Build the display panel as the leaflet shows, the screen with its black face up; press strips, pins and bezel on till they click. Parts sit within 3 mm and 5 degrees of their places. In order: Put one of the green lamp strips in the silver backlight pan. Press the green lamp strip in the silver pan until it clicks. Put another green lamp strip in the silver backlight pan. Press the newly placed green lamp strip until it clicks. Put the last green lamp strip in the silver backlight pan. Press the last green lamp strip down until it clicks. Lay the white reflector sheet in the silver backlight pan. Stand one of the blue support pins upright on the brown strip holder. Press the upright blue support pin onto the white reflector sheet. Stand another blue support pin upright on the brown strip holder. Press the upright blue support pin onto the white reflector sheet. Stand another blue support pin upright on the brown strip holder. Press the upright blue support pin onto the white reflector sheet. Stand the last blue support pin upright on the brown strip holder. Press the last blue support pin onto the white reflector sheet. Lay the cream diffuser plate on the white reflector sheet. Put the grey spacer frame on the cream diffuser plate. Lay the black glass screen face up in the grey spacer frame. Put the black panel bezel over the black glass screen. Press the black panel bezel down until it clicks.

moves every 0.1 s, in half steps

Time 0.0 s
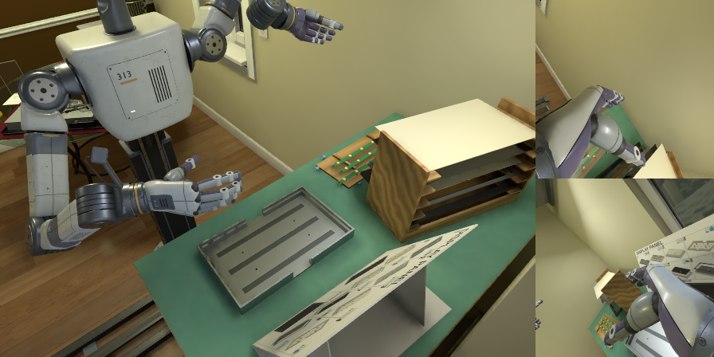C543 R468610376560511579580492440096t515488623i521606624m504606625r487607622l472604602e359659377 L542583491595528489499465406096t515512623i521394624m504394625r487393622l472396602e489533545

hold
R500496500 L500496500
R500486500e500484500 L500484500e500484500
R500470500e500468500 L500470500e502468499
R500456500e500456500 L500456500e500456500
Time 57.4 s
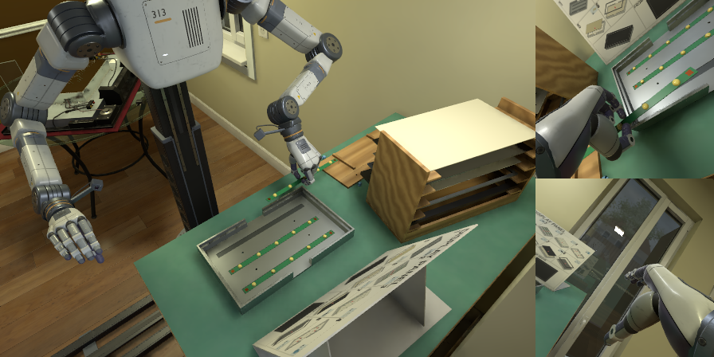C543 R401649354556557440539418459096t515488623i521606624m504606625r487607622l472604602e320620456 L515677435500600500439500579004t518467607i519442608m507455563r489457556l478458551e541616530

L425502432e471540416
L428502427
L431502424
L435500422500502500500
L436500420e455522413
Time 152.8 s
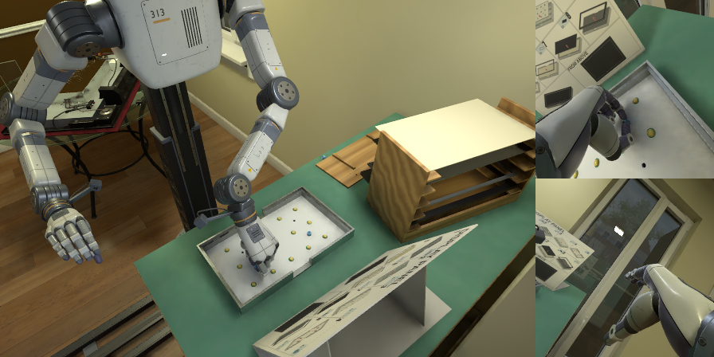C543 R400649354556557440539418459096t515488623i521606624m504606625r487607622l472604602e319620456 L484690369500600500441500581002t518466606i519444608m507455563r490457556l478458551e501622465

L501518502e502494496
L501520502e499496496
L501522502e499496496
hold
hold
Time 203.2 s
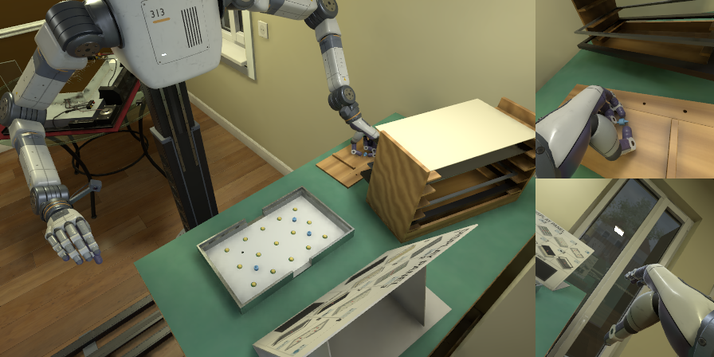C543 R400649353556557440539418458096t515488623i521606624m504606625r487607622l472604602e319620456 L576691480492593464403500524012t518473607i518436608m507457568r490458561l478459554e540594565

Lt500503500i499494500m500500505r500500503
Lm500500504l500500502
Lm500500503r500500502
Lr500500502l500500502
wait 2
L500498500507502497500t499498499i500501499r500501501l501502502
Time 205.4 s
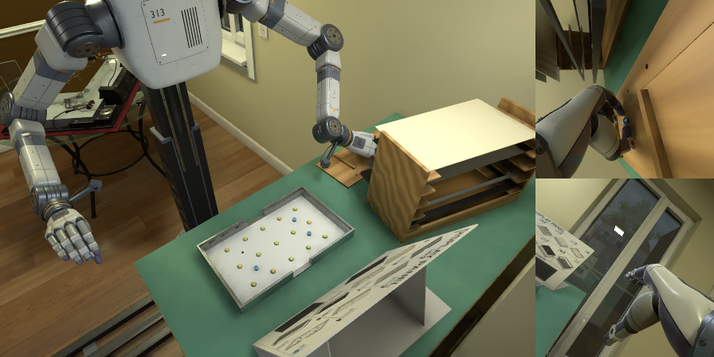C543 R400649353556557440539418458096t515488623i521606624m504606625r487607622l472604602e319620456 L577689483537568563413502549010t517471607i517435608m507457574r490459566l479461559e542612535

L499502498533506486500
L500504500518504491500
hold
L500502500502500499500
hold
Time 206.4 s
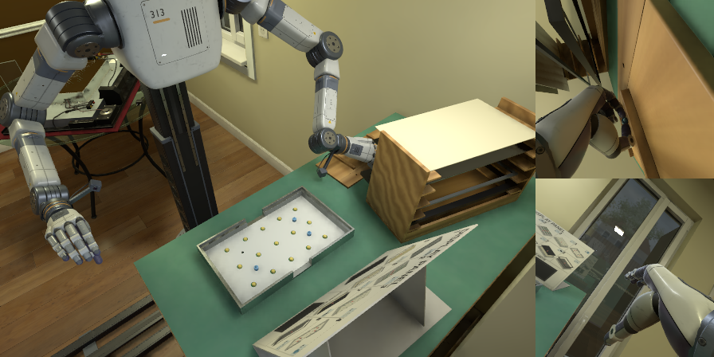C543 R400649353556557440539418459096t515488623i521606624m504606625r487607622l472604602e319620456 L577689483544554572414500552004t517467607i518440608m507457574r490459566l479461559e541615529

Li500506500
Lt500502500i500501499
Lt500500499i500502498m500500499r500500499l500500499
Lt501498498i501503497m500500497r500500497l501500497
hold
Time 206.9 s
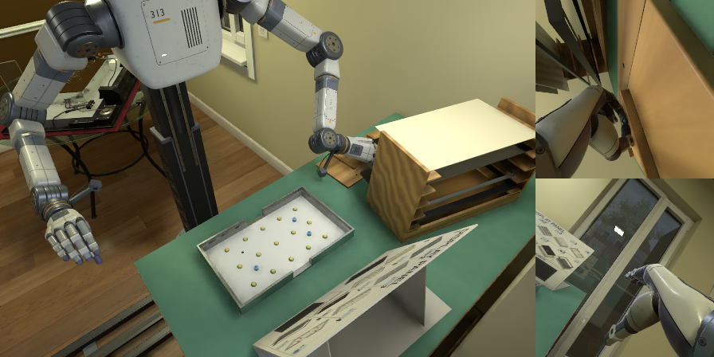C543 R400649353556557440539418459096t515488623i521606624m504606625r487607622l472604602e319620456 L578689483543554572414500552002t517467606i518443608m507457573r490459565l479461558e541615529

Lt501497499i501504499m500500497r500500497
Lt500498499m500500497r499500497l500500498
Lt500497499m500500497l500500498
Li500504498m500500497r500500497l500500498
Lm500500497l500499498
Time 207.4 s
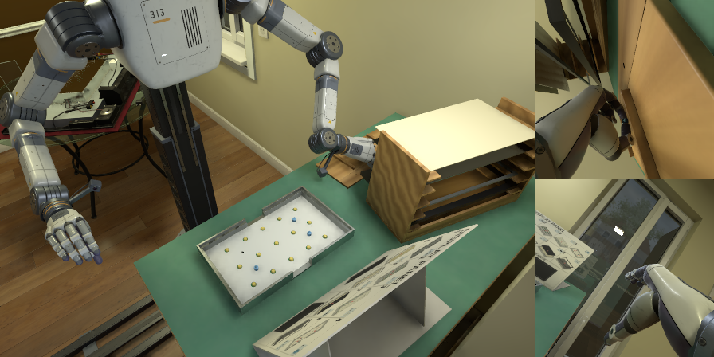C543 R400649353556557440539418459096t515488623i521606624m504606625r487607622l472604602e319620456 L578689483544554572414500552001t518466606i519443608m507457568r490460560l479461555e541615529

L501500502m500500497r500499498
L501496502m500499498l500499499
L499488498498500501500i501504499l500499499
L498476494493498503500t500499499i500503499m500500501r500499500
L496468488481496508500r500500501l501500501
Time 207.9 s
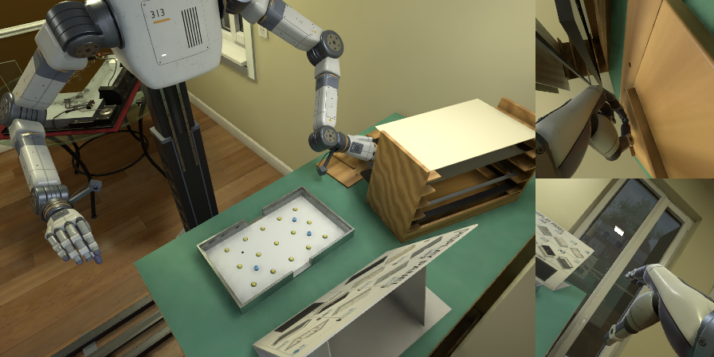C543 R400649353556557440539418458096t515488623i521606624m504606625r487607622l472604602e319620456 L577687482543556571414500552001t517466606i518443608m507456565r490459558l478459553e542614531

L493468482467494514500m500500502
L490476478457492517500r500500501
L488484476454490516500
L487492477455490518500
L488494476454492519500
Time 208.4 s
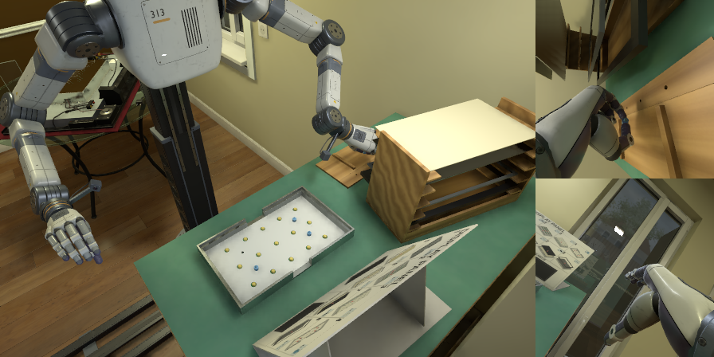C543 R400649353556557440539418459096t515488623i521606624m504606625r487607622l472604602e319620456 L574683476529582549411505544001t517466606i518443608m507456567r490459560l479459554e543609539

L488498476454492519500e503476536
L490498478453492518500e502476534
L488500479454492516500e499480534
L488502479455492518500
L488502479454492519500
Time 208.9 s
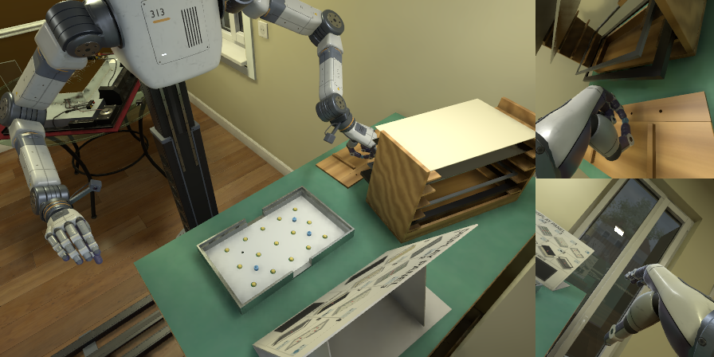C543 R400649353556557440539418459096t515488623i521606624m504606625r487607622l472604602e319620456 L570683469512598513407507536001t517466606i518443608m507456567r490459560l479459554e543604548

L491500479453490518500
L488502479453490518500
L487504477455492518500
L487508477455492518500
L490514478455492518500
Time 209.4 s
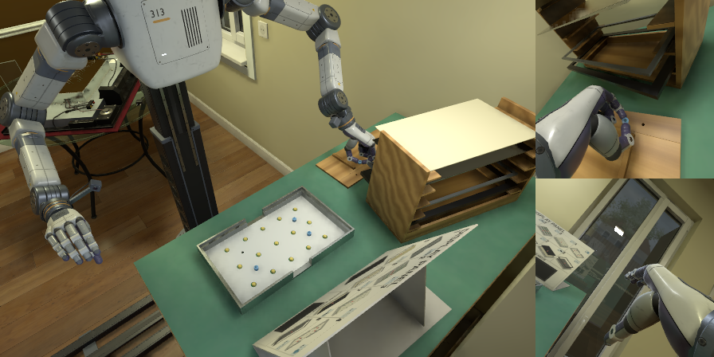C543 R400649353556557440539418459096t515488623i521606624m504606625r487607622l472604602e319620456 L567684461497596474403504526001t517466606i518443608m507456567r490459560l479459554e541602555

L489520480460492514500
L490524485469494512500
L494522489478496508500
L495516491488498504500
L496508495494500502500e499506498
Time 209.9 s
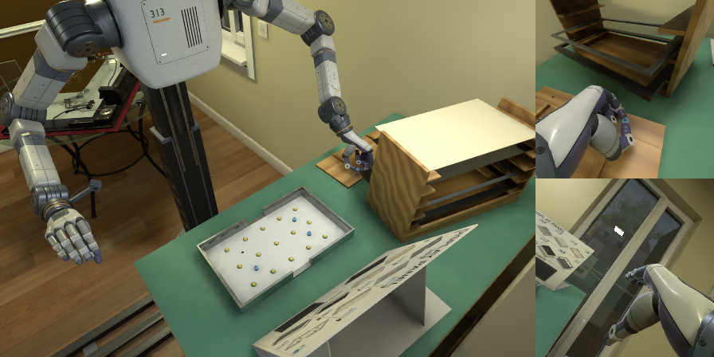C543 R400649353556557440539418459096t515488623i521606624m504606625r487607622l472604602e319620456 L564689457490586451402500521001t517466606i518443608m507456567r490459560l479459554e537607558

L499504498497500500500e503500497
Le502498499
hold
hold
hold
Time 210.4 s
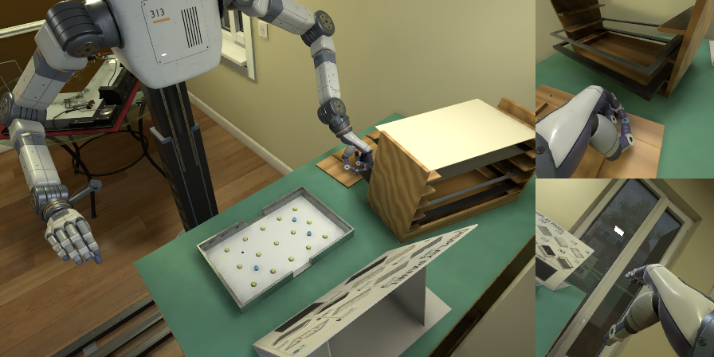C543 R400649353556557440539418459096t515488623i521606624m504606625r487607622l472604602e319620456 L564689457490586450402500521001t517466606i518443608m507456567r490459560l479459554e537607557

L500502497
L500504497
L500506497
L502508499
L500508500
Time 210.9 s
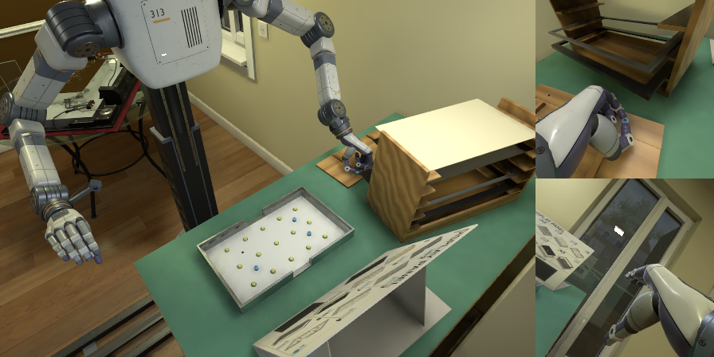C543 R400649353556557440539418459096t515488623i521606624m504606625r487607622l472604602e319620456 L564690456490586450402500521001t517466606i518443608m507456567r490459560l479459554e537608557

L500506500
L500504500
hold
hold
Lt500499500l500500501
Lt500499500i500501500l500500501
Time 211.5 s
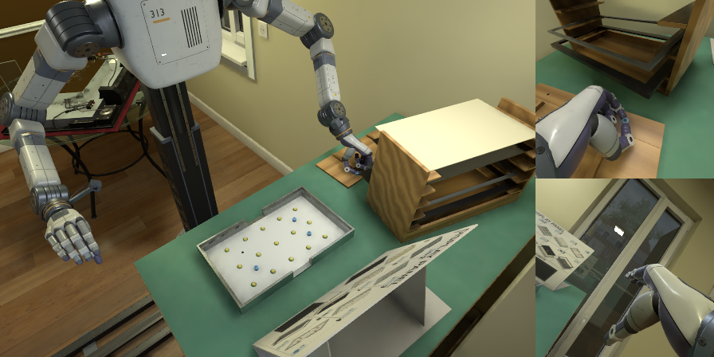C543 R400649353556557440539418459096t515488623i521606624m504606625r487607622l472604602e319620456 L564691456490586450402500521002t517466606i518443608m507456567r490458560l479459554e537609556

Lt500501500i500499500l500500499
Lt500503500i500497500l500500499
Lt500505500i499495500
Lt500507501i499491499m500501503r500500502l500501502
Lt500503500m500501505r500502503l501502503
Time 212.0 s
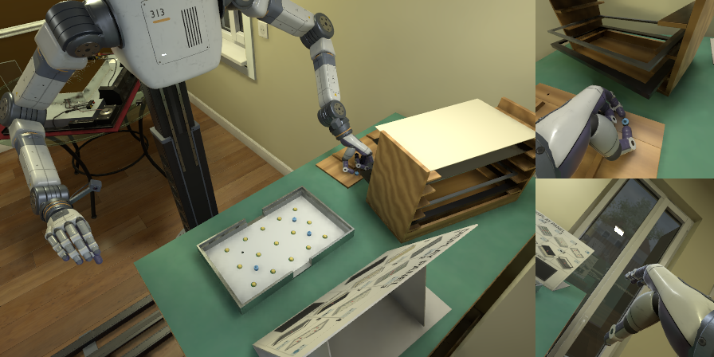C543 R400649353556557440539418459096t515488623i521606624m504606625r487607622l472604602e319620456 L564691456490586450402500521011t518472607i518436608m507457569r490459561l478460555e537609556

Lm499500505r500502504l501502503
L500500500503500500500i500499500m499500504l501501502
L500498497512500498500i500501500r500500502l500500502
L500496497523500494500r500500502
L499496496535500492500t500499500
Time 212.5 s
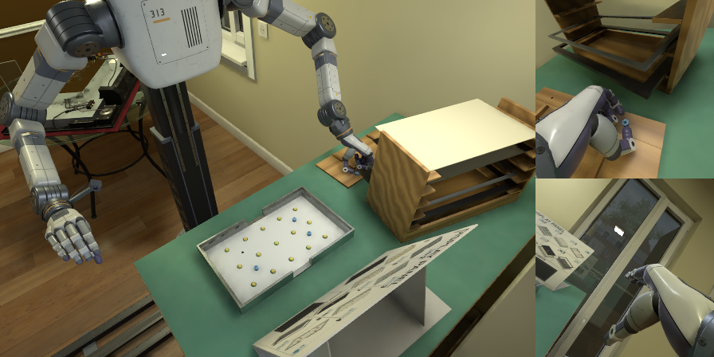C543 R400649353556557440539418459096t515488623i521606624m504606625r487607622l472604602e319620456 L565691456492591459402501521012t517472606i517434608m506457574r490460565l479462558e538608554

L497498497542500492500i500501500r500499501l500499501
L497498497545500492500
L497498497545500492500
L497498497539500491500
L497500497532500495500
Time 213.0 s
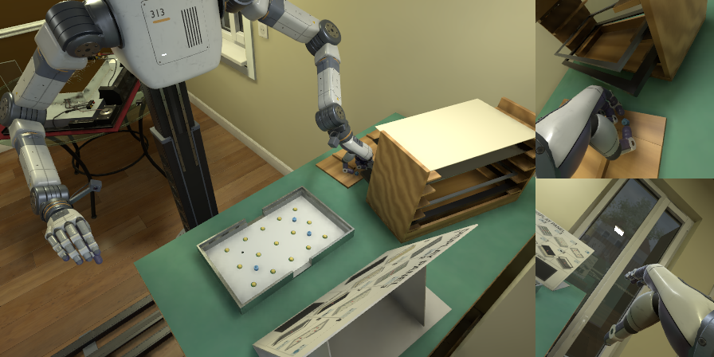C543 R400649353556557440539418458096t515488623i521606624m504606625r487607622l472604602e319620456 L564691457499600494402500521011t518471606i517434608m506457574r490459566l479461559e541610543

L499502498520500497500
hold
hold
hold
L503498500497500500500
hold
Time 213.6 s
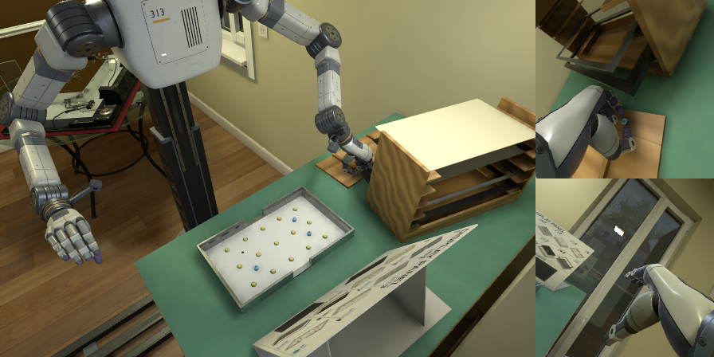C543 R400649353556557440539418459096t515488623i521606624m504606625r487607622l472604602e319620456 L564691457500600500402500521011t518471606i517434608m506457574r490459566l479461559e541612540

hold
hold
Lt500496500i501505500
hold
Li501505500
Lt500498500i500505500
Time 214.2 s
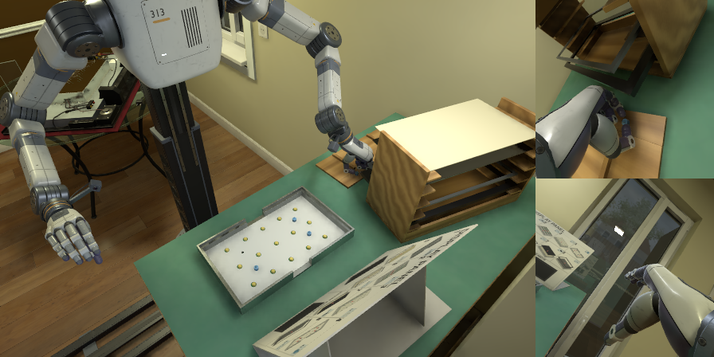C543 R400649353556557440539418459096t515488623i521606624m504606625r487607622l472604602e319620456 L565691457500600500402500521005t518468606i518439608m506457574r490459566l479461559e541612540

Lt500498500i500505500
Lt500502500i500505500
Lt500502500i500501500
Lt500499498i500502498m500500499r500500499
Lt500497499m500500497r500500497l500500497
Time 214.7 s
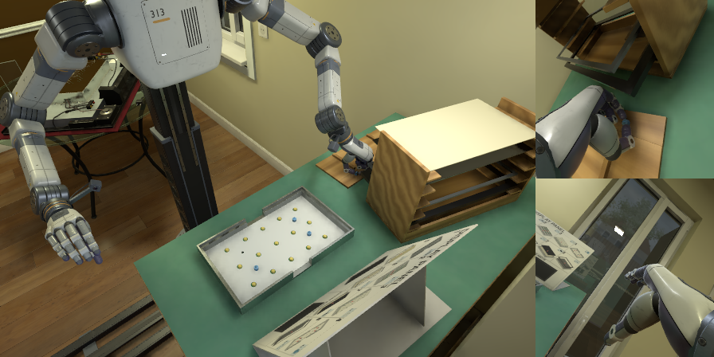C543 R400649353556557440539418459096t515488623i521606624m504606625r487607622l472604602e319620456 L565691457500600500402500521003t518468606i518443608m506457574r490459566l479461559e541612540

Lt500497499i500503499
Lm500500497r500500497
Lt500498499m500500497r500500497l500499498
Lt500498499
Li501504498m500500498r499499498l500499498
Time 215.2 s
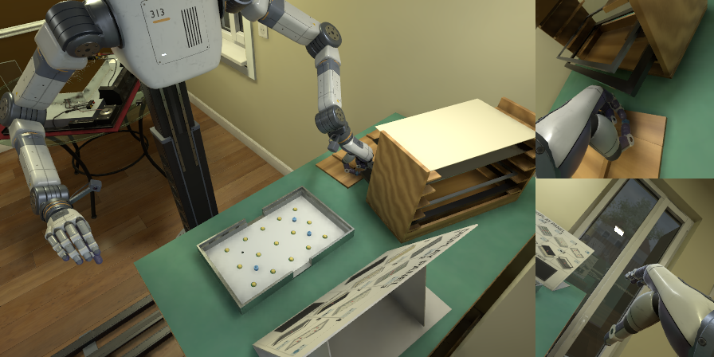C543 R400649353556557440539418459096t515488623i521606624m504606625r487607622l472604602e319620456 L565691457500600500402500521001t518466606i518443608m506457569r490459561l478460555e541612540

L500500500m500499498
Lt500497499
Lt500494497i501507496m500499498r500499499l501500499
Lt501491496i502510494m500500498r500499498l501500498
Lm500500497r500499497l500499498
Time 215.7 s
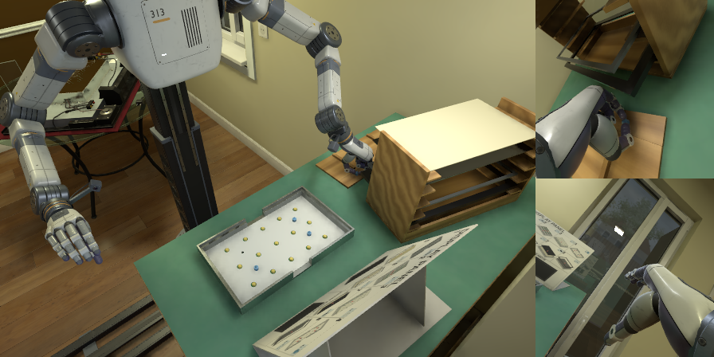C543 R400649353556557440539418459096t515488623i521606624m504606625r487607622l472604602e319620456 L565691457500600500402500521001t517466606i519444608m506456566r490458559l479459553e541612540

Lt501492496i501509495l500499498
Lt501495498i500506497m500499498r500499498
hold
hold
L500498500
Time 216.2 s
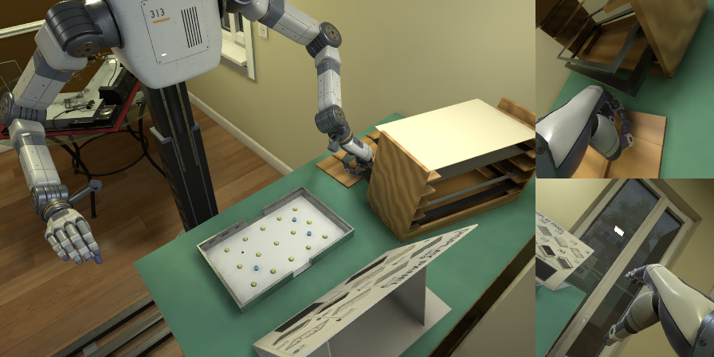C543 R400649353556557440539418459096t515488623i521606624m504606625r487607622l472604602e319620456 L565690457500600500402500521002t517466606i519444608m506455563r490457556l478458551e541611540

L500494500
L500490500
L498486501
L493488508
L486490514
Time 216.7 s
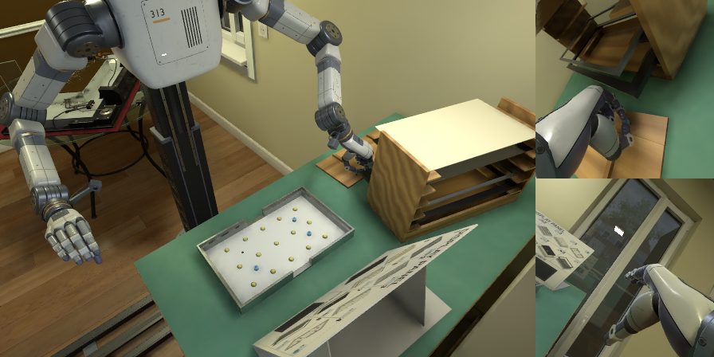C543 R400649353556557440539418458096t515488623i521606624m504606625r487607622l472604602e319620456 L564688458500600500402500521002t517466606i519444608m506455563r490457556l478458551e542610542

L479492519
L479494522
L479494525
L476494522e504486517
L472484513
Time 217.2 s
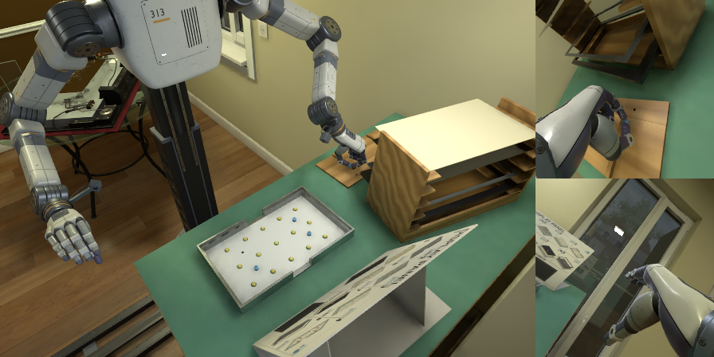C543 R400649353556557440539418459096t515488623i521606624m504606625r487607622l472604602e319620456 L559686463500600499402500521002t517466606i519444608m506455563r490457556l478458551e542608546

L466474499
L456468477500504500500
L446470459500508500500
L434480443501514502500
L426490436501518502500
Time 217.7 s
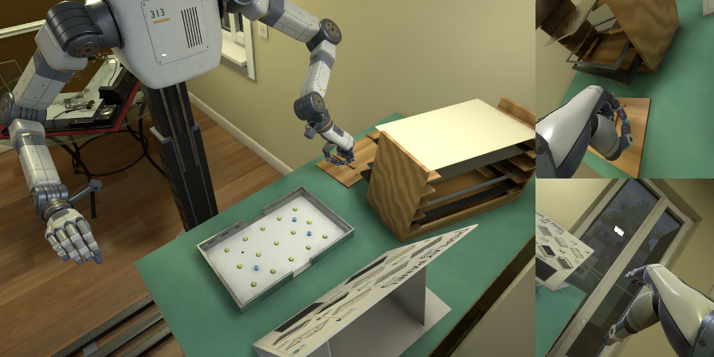C543 R400649353556557440539418459096t515488623i521606624m504606625r487607622l472604602e319620456 L547679457500600499403500526002t517466606i519444608m506455563r490457556l478458551e541611542

L421496433500522500500e489536442
L422498435500522500500e488534440
L421498433500522500500e484534439
L421498433500522500500e480534437
L422498435500522500500e479530435
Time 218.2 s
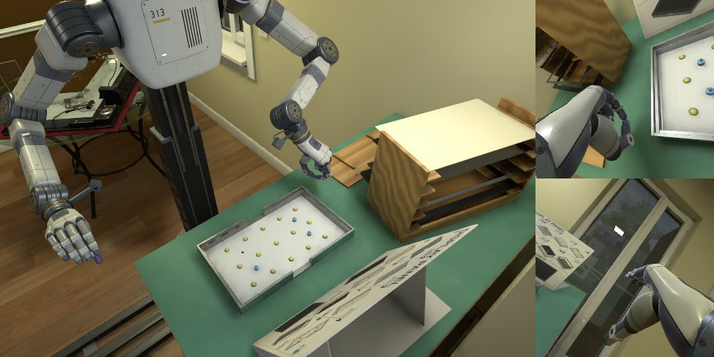C543 R400649353556557440539418459096t515488623i521606624m504606625r487607622l472604602e319620456 L526679440500600500410500544002t517466606i519444608m506455563r490457556l478458551e537620527

L423498436500522500500e476528435
L422496435500522500500e475526433
L422498435500522500500e472522433
L422496435500522500500e470520431
L422498435500522500500e468516431
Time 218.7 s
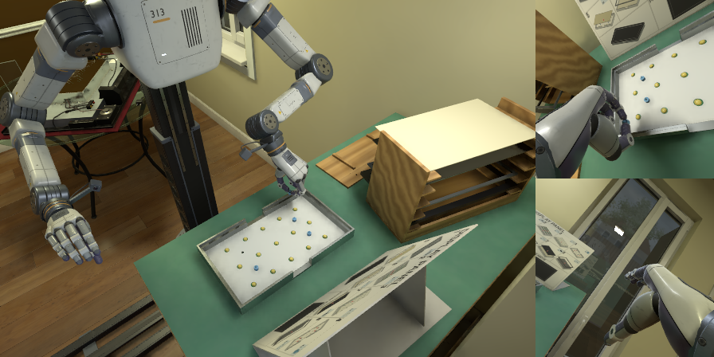C543 R400649353556557440539418458096t515488623i521606624m504606625r487607622l472604602e319620456 L506678423500600500420500560002t517466606i519444608m506455563r490457556l478458551e530626510

L422498435500522500500e465514431
L422498435500522500500e463510432
L421496433498522501500e460508432
L423496433498522501500e459504433
L426500434500520500500e457500434
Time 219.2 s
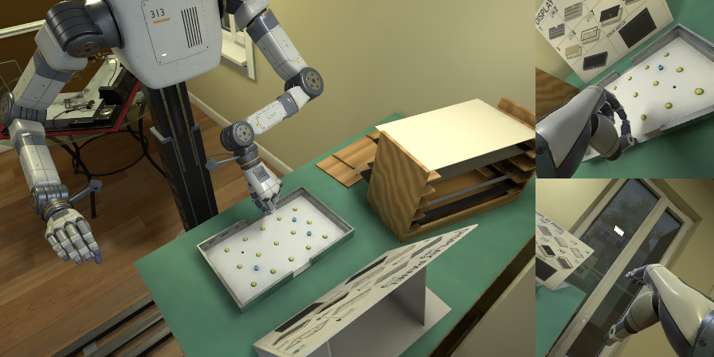C543 R400649353556557440539418458096t515488623i521606624m504606625r487607622l472604602e319620456 L486677406500600500433500575002t517466606i519444608m506455563r490457556l478458551e520629492

L436504433500518500500e457498437
L453510435498512501500i501507496e461496444
L473516437498508501500t501494497i501508495
L486520442t502492497i502509495
L492524445t501491496i502510494
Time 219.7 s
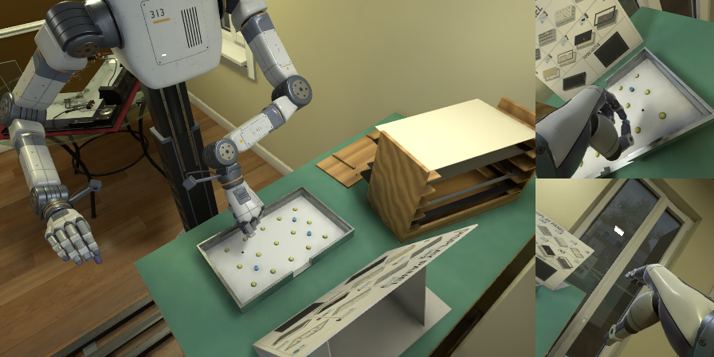C543 R400649353556557440539418458096t515488623i521606624m504606625r487607622l472604602e319620456 L475681390500600500441500581002t518466606i518444608m506455563r490457556l478458551e510628478

L495526453t501490495i502511493
L497526464t501489495
L498522478
L499516493
L500508500t502492497i502509495m500500499r500500499l500500499
